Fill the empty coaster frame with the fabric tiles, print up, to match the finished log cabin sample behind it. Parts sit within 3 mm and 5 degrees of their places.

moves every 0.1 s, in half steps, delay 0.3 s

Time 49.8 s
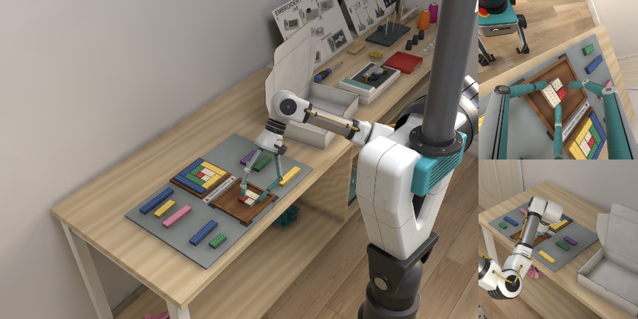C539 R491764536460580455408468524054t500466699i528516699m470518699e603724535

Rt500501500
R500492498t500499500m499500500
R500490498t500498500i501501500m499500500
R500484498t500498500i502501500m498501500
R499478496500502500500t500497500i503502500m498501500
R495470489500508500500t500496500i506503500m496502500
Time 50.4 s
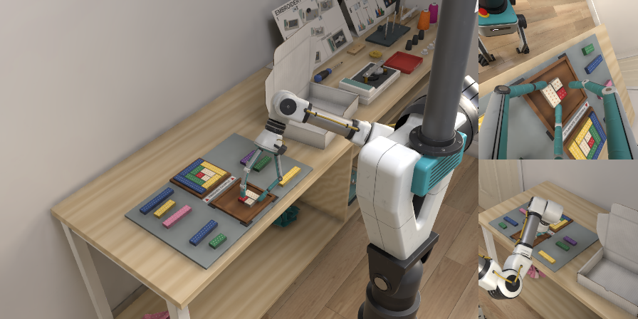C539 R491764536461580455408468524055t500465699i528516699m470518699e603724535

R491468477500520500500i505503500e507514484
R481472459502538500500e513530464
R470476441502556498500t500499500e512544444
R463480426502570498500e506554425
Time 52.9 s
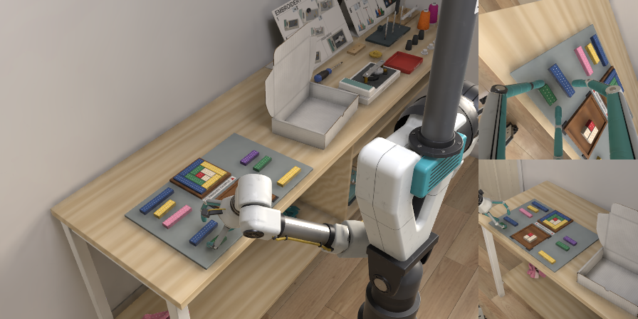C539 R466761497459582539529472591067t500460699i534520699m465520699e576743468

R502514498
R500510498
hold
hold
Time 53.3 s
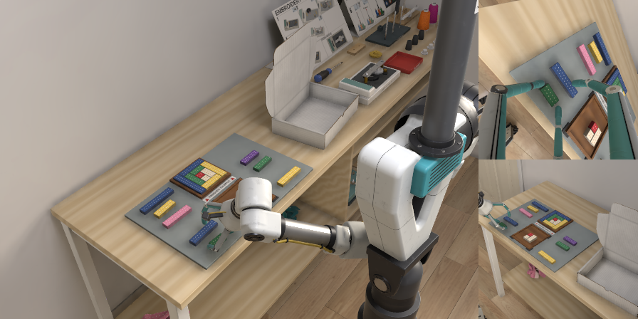C539 R466764497459582539529471591067t500460699i534520699m465520699e577743468

hold
Rt500502500i498499500m502499500
Rt500505500i496498500m504497500
hold
Rt500505500i496498500m504497500
Rt500505500i496498500m504498500
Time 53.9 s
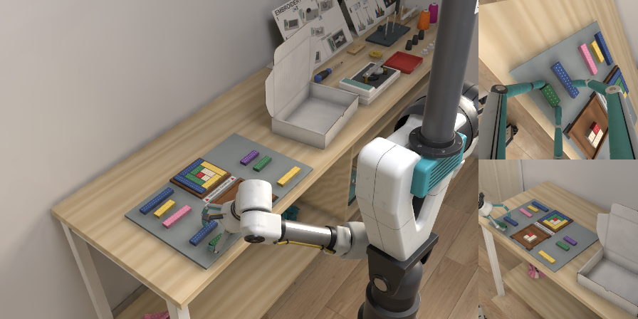C539 R466765497459582539529472592063t500462699i533519699m467519699e577743468

Rt500500501i496498500m500500501
Rt500501500i499499500m502498500
hold
Rt500504499i499499500m504497499
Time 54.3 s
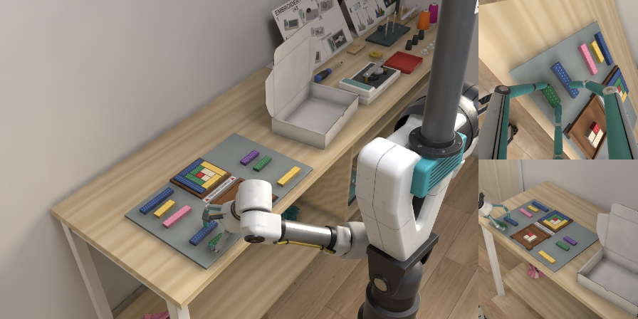C539 R466765497459582539529472592055t500466700i527516699m469518700e577743468

R500494498
R500486500
R504470509t500502500
R510456525
R517452556500498500500e495500534
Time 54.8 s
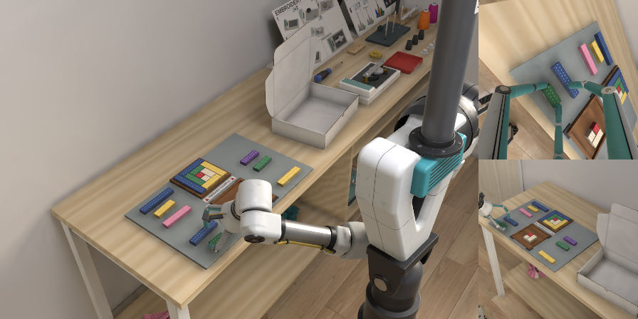C539 R466765497459582539529472592053t500467699i527515699m471518700e577743468

R525458585e504502552
R532470606500496500500e512502565
R536480615500496500500e521502565
R537490621500496500500e525502568
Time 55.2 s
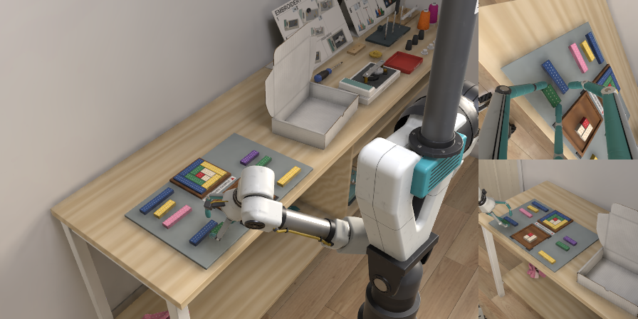C539 R469757506458582538528472592053t500467700i526515699m471518700e576743472

R537498621502496500500e529500567
R536506617e533500564
R532510606502496500500
R525516583
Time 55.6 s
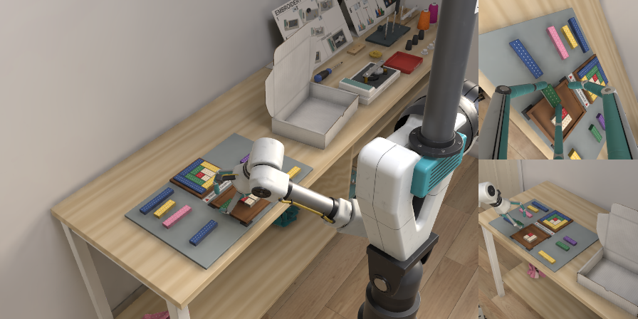C539 R475755527457583537526472593053t500467700i526515699m471518700e581743484

R518522555
R508524527
R504524509
R500518498
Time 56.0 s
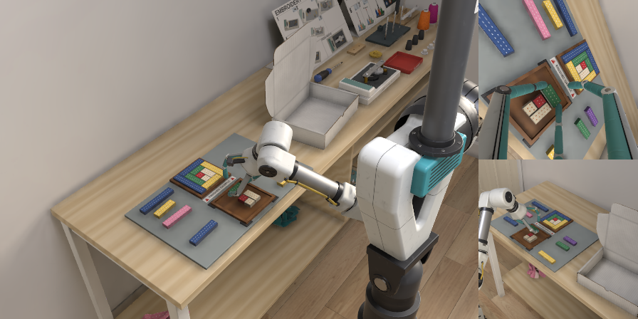C539 R480758543457582536524472593053t500467700i526515699m471518700e586743492

R501514496
hold
hold
R500498498m502496500
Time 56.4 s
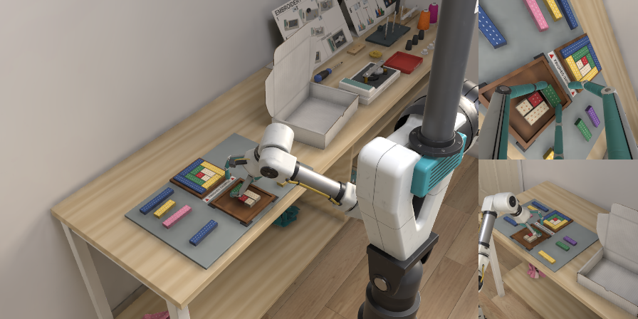C539 R480762545457582537524471593053t500467700i526515699m471518700e587744492

hold
hold
R499500496
R501504496498500500500
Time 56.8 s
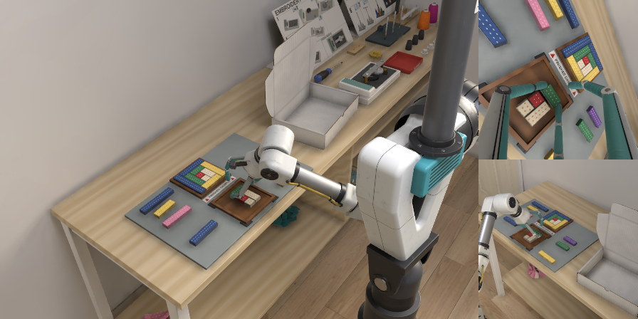C539 R480763545457582537524471593053t500467700i526515699m470518700e588744492

R503506493
R503506493
hold
hold
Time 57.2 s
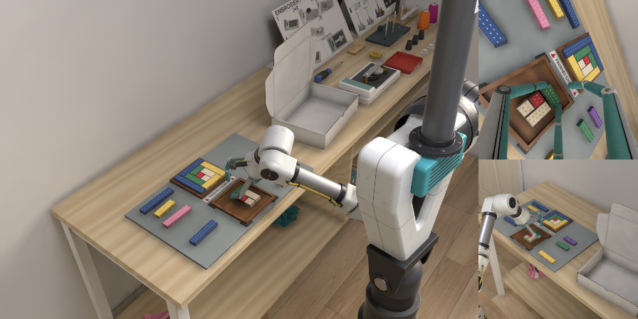C539 R481764544457583536524472593053t500466700i526515699m470518700e588744491

R502500498
hold
hold
hold
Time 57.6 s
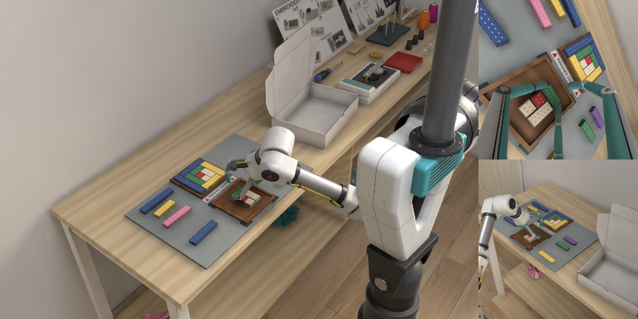C539 R481764544457583536524472593053t500466700i526515699m470518700e589744491

R500496498t500501500m501498500
Rt500501500m499500500
R500492498t500499500i501501500
R500490498t500498500i502501500m499501500
R500484498t500497500i503502500m498501500
R502478500t500497500i503502500m497502500
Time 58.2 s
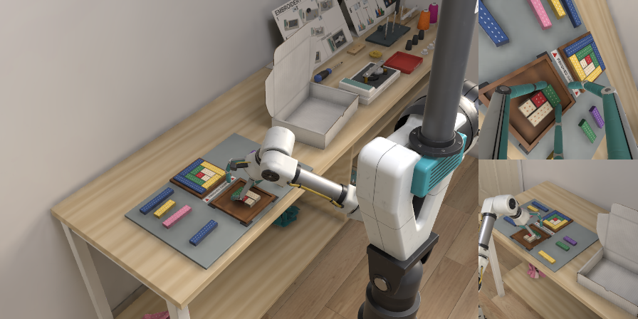C539 R481764544457583536524472593054t500466700i526515699m470518700e589744491

R506466509t500492500i509505500m493504500
R512458526t500488499i513507500m490506499e494492530
R527458557500498500500t500485499i515509500m487507499
R542468585t500489500i511506500
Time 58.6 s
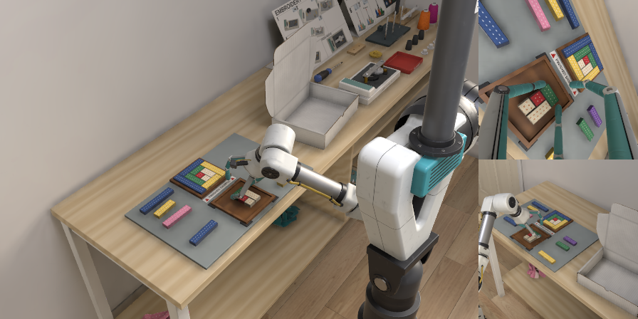C539 R481762544457583536524472593061t500462700i530517699m467520700e588744491

R553478607502496502500
R557490616502496502500
R557502616502496502500e548484561
R553510609e547484555
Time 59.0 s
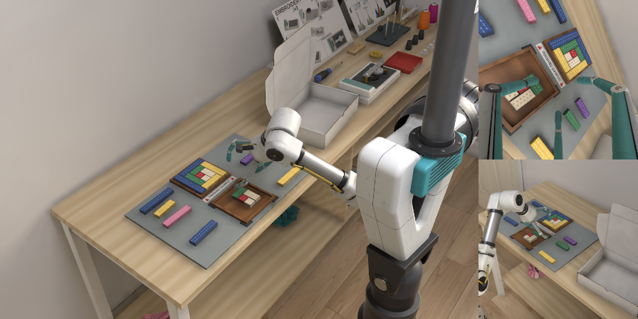C539 R487755558456582535523472593096t500445700i546527699m453527699e590742500

R541522583500498502500
R529528555
R514522526
R506510509502500500500
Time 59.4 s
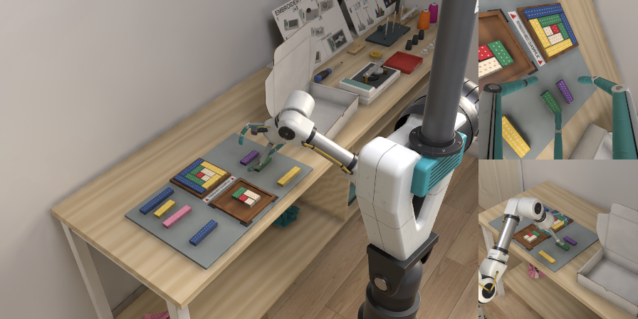C539 R496756576455582535521472594096t500445700i547527699m453527699e597740508

hold
R500498498
hold
hold
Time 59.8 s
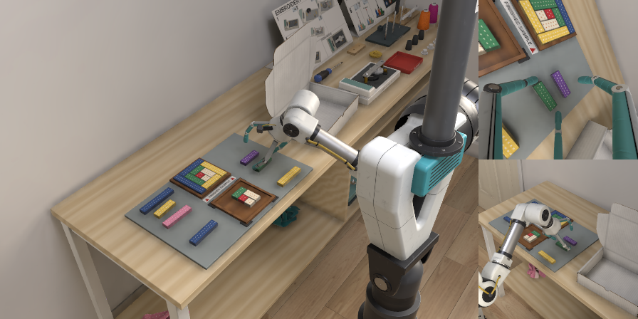C539 R499760581454582535521472594096t500445700i547527699m453527699e601739510

R499504496
R499510496
R500516498
R500516498
R500514498
hold
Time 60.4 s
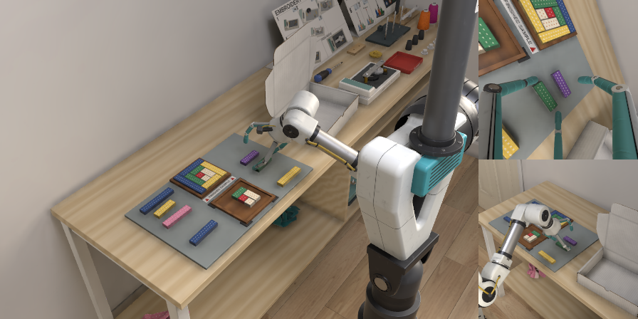C539 R499761581454582535521471594096t500445700i547527699m453527699e601739510

R500502498
hold
hold
hold
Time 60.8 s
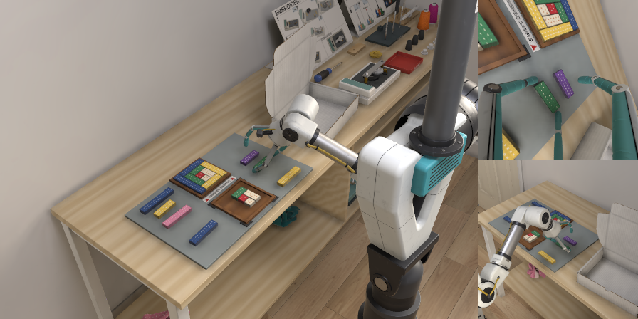C539 R499764581454582535521471594096t500445700i547527699m453527699e601740509

Rt500505500i495498500m505497500
Rt500510500
Rt500505500i495497500
Rt500505500i496497500m504497500
Rt500501500i498498500m503497500
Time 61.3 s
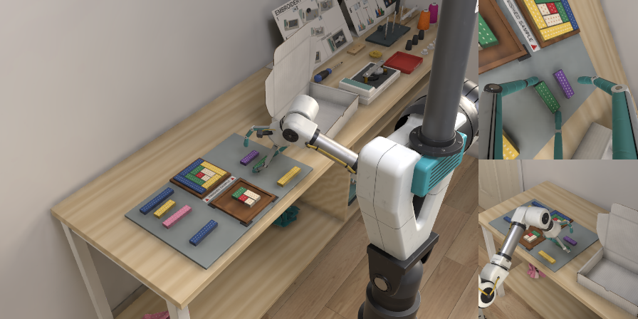C539 R499764581454582535521471594091t500448700i545526699m456526699e601740509

Rt500502500m503498500
R500494498
R500490498
R498480490502494500500m502497500
R494466481502484500500
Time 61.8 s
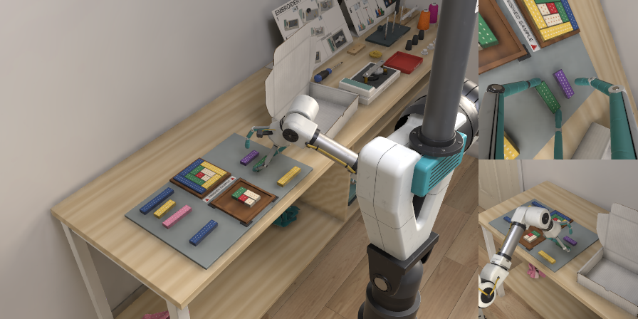C539 R499764581454582535521471594083t500452700i540523699m458525699e601740509

R485458462500468500500
R474456440500446500500
R465464418500428500500
R462472404500416500500
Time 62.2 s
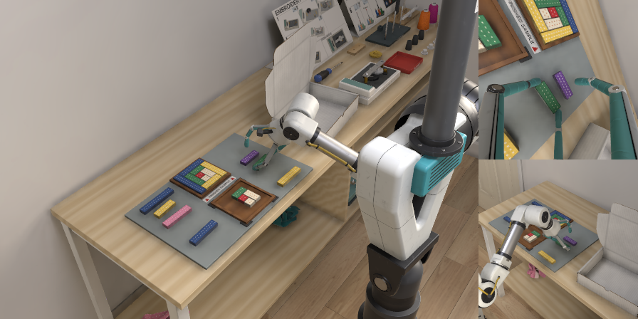C539 R498760579452582533515471594083t500452700i540523699m458525699e602739511

R458480397498408500500
R458488393498406500500
R456494393498404500500
R458500393498404500500
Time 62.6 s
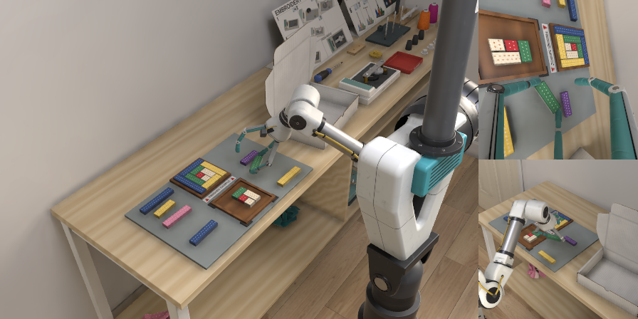C539 R491755564443582510474470592083t500452700i540523699m458525699e605735519

R458504397498408500500
R462508402498412500500
R467512417500426500500
R476516438500446500500
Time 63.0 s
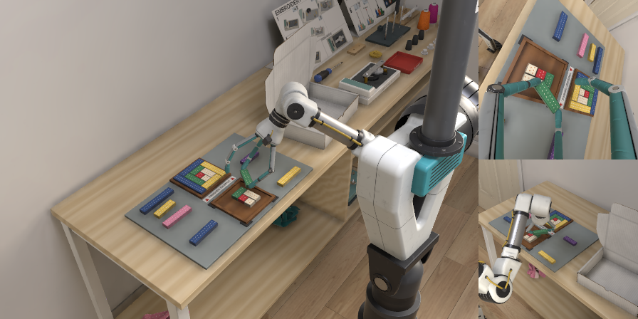C539 R484754543447582477428471563083t500452700i540523699m458525699e599729528

R485520462500468500500
R494522481500484500500
R498520492
R501516496
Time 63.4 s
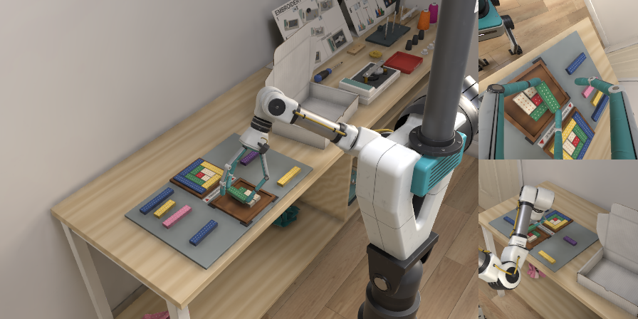C539 R479757528461582457408471528083t500452700i540523699m458525699e590725531

R502510498
hold
hold
R500498498
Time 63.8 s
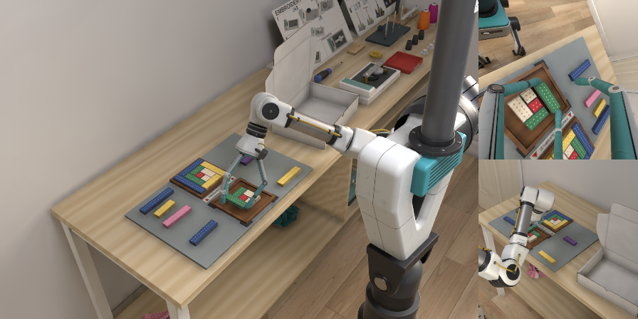C539 R479761527463582456407471524083t500452700i540523699m458525699e590726531

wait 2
R502502498
R502506500502500498500
R504508501
R504506501
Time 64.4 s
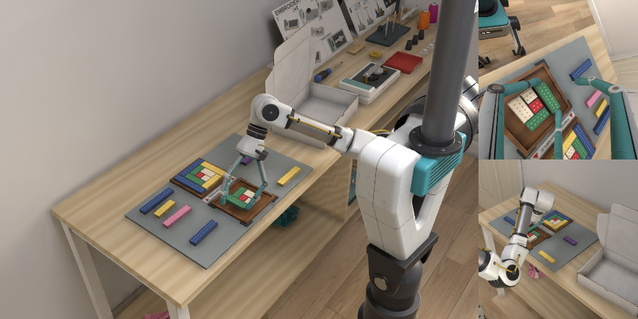C539 R479761527463582456407471524083t500452700i540523699m458525699e590726531

hold
R502500500
hold
hold
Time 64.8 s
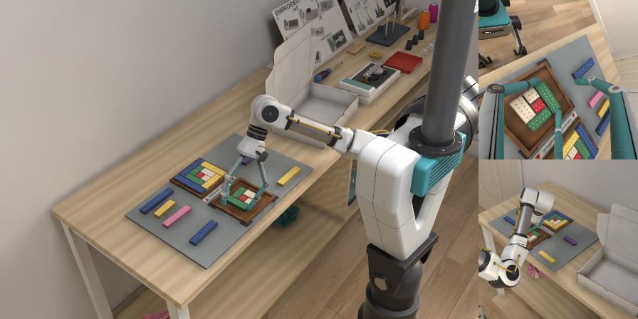C539 R479763527464582456407472524083t500452700i540523699m458525699e590726531

Rt500501500m501498500
R500496498t500499500m500500501
R500494498i501501500m499501500
R500490498t500498500i502501500m499501500
R499484496t500498500i503502500m498501499
R499478496500502500500t500496500i505503500m496502500
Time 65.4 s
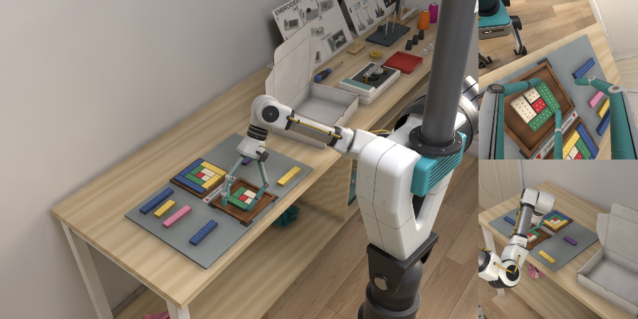C539 R480763528464582456407472524084t500451700i540523699m457525700e590726531

R489472496500510500500t500496500i505503500
R473468498498522500500m498501500
R446470496498542502500m499500500
R419476496498562502500
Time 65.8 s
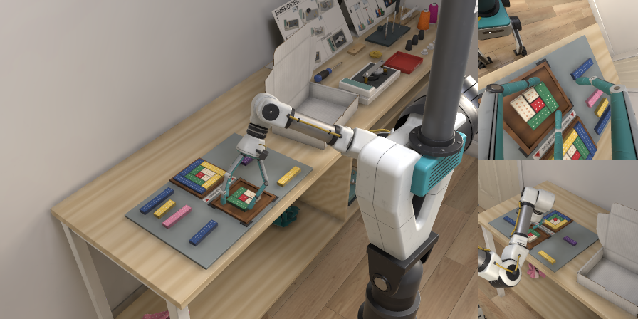C539 R479761527464582456407472524090t500449700i544525699m455527699e590725531

R398480494498578502500
R388484494500588502500e433532421
R384490493501592504500
R383496491501594504500
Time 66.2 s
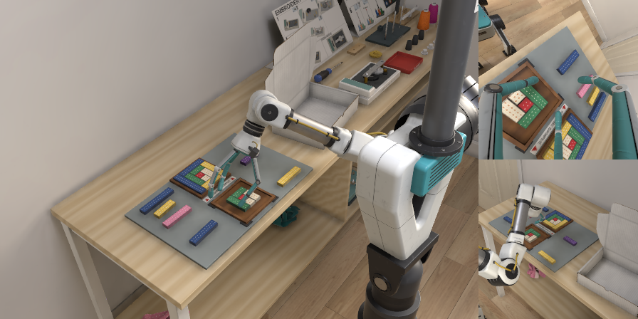C539 R471756528454582465415472544096t500446700i547527699m453528700e586727528

R384500493501594504500
R384506493503594503500
R388510492505590503500
R398514492505582503500e393462413
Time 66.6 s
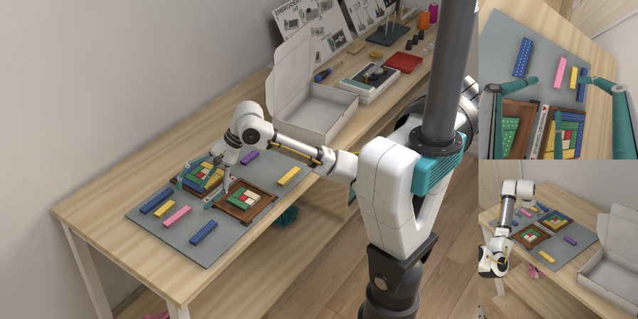C539 R450754530442581493450472582096t500446700i547527699m453528700e573732513

R420518491505564503500e419460450
R447522493505544503500e449468483
R473518498505524503500e475482499
Re490492502
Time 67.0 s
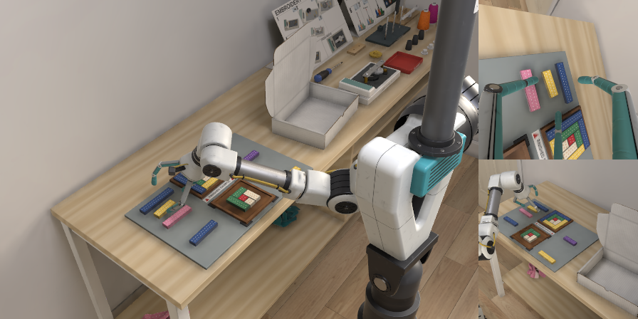C539 R428757531447580527505471596096t500446700i547527699m453528700e549726494

hold
hold
R502498498500500500500
R502500498
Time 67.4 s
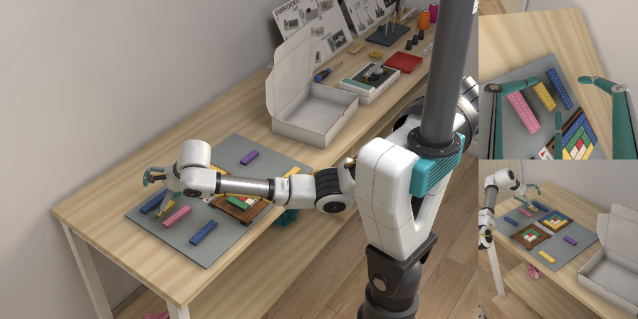C539 R423760532451579536520469593096t500446700i547527699m453528700e546724494

R502506500
R502514502
R502518502
R502516500
R502512500
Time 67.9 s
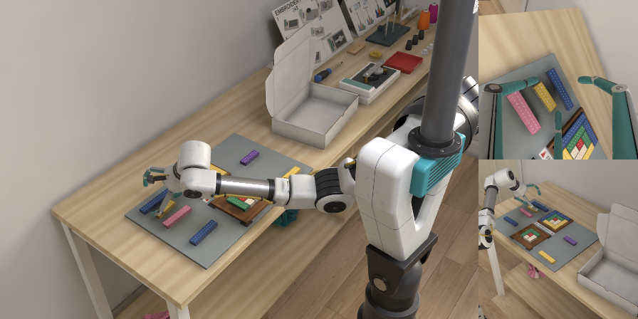C539 R423760532451579536520470593096t500446700i547527699m453528700e546725493

R500508498
hold
hold
hold
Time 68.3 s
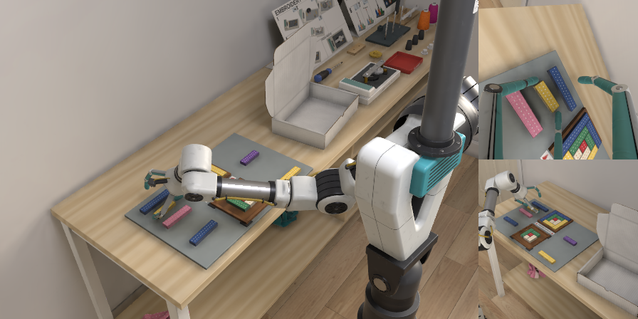C539 R423764532451579536520470593096t500446700i547527699m453528700e547725493

hold
Rt500505500i495498500m504497500
hold
Rt500505500i495497500m504497500
Rt500505500i496497500m504498500
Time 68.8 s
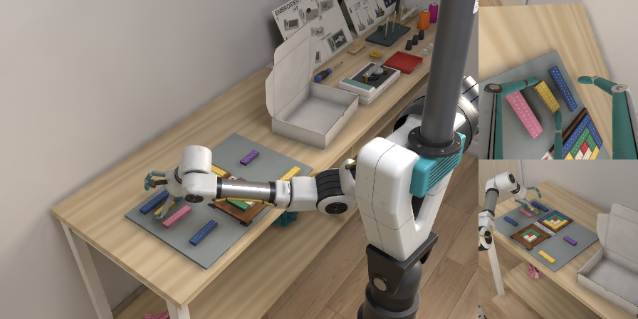C539 R423764532451579536520470593094t500447700i546526699m453527700e547725493

Rm504498500
Rt500502500m503498500
R502494498
R502490498
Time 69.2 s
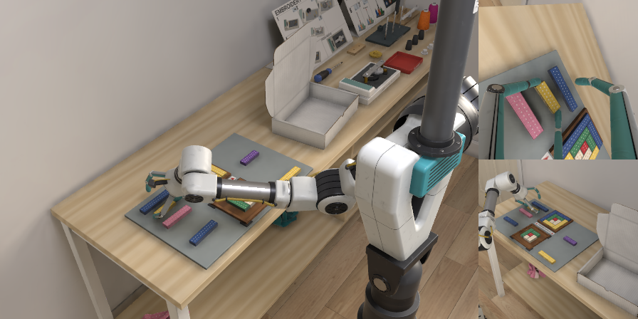C539 R423764532451579536520470593084t500452700i540523699m457525700e547725493

R510480498
R522466499
R551458497500502500500
R585458495e555536506
R618466494500504498500e579550505
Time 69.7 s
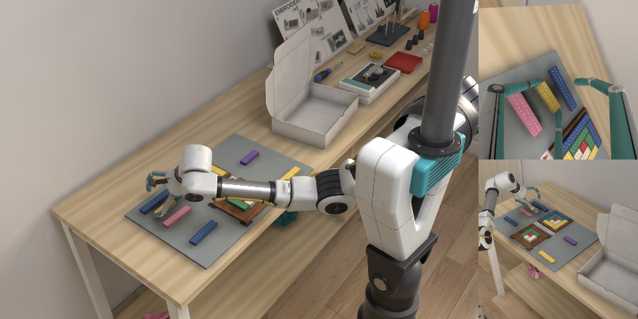C539 R424762532451579536520470593083t500452700i539523699m457525700e548726493

R636472496e595554501
R646482494500504500500e605554495
R648490494500504500500e611550492
R650496493e617544490
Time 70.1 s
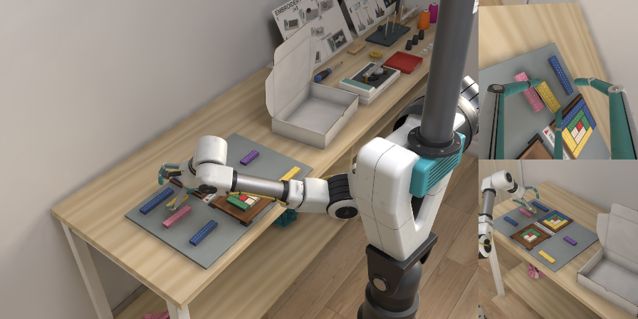C539 R440755531451579537521470593083t500452700i539523699m457525700e560734494

R648502494500504498500e620538488
R644506494e622530487
R638512494500504498500e622524485
R616514495e608516486
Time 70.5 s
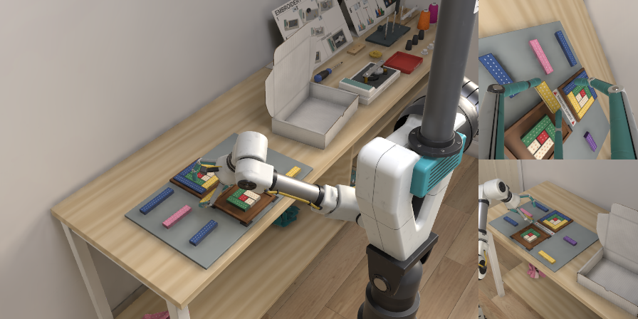C539 R463754531451579537523470593083t500452700i539523699m457525700e576741492

R585518495i499500500m501497500e584508489
R551520497502502498500
R522522497
R507520496
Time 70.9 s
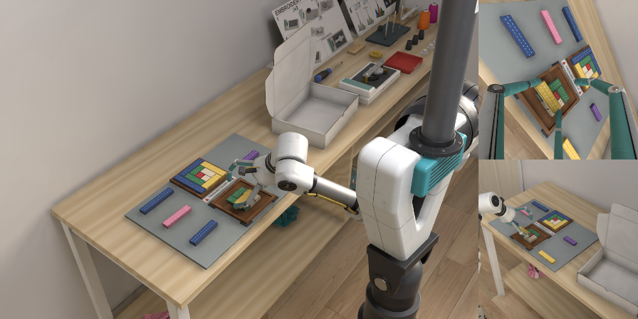C539 R489756530452579538524470592083t500452700i539523699m457525700e601746489

R501516496
R499510496
R500504498
hold
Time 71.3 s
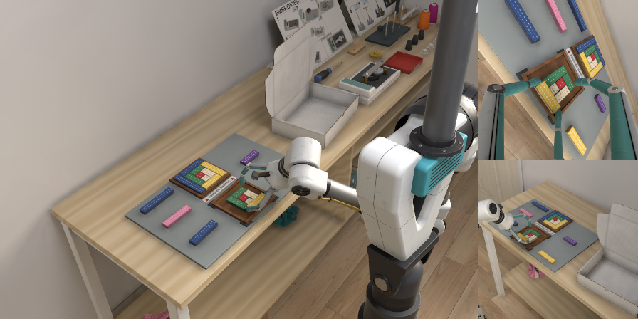C539 R494760530453579539525470592083t500452700i539523699m457525700e606746488

hold
hold
R496498499
R492498500502498502500
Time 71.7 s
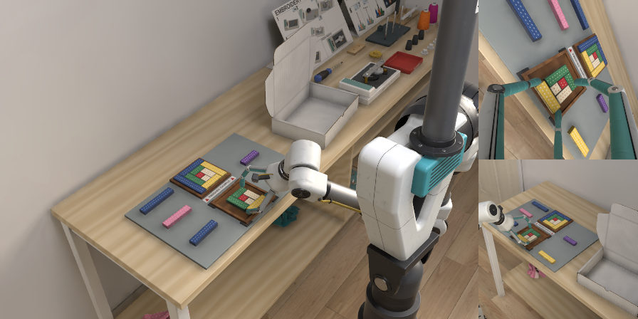C539 R494761530453579539525470592083t500452700i539523699m457525700e606746488

R492498500
R494500499
R498506498
R498510498
R500510498
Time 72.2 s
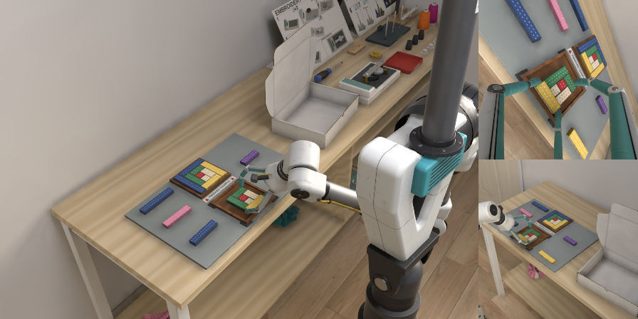C539 R493761530452579539524469592083t500452700i539523699m457525700e606746488

hold
hold
hold
Rm502498500
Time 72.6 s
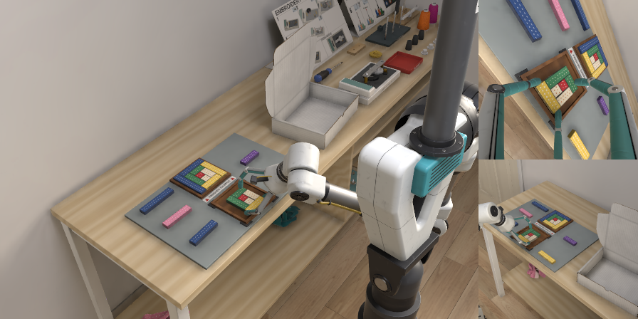C539 R492763530452579539524469592083t500452700i539523699m457525700e606746488

R501496496t500501500m501499500
R501494496t500499500i501500500m499500500
R499490496t500498500i501501500m499501500
R500484498t500498500i502501500m498501500
R500476500t500497500i503502500m497501500
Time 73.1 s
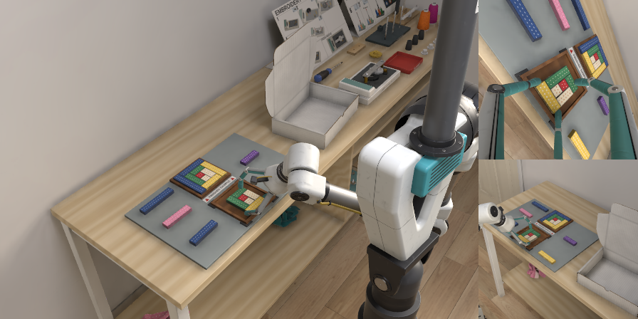C539 R492763530452579539524469592083t500452700i539523699m456525700e606746488

R508466510t500494500i508505500m494503500e492498518
R520458524500500498500t500489500i512507500m491506500e496496528
R541460554497502497500t500486500i515508500m488508500e511492541
R559466579495502495500t500487500i512507500m489507500e527488549
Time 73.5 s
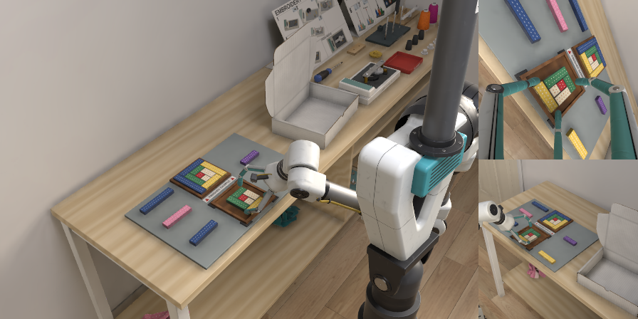C539 R493759531452579539524469592092t500447700i543525699m453527700e605746488

R576480600495502495500m494503500e545484555
R582492609495502495500i503502500e555482555
R582502609497504495500e560480550
R576510602497504495500e559478542
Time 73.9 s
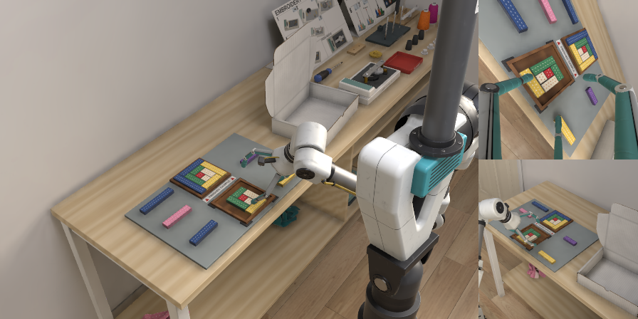C539 R502754543454581537524471593125t500431700i559534700m440535700e609744496

R558520577
R540528552497502497500
R520522526500500498500
hold
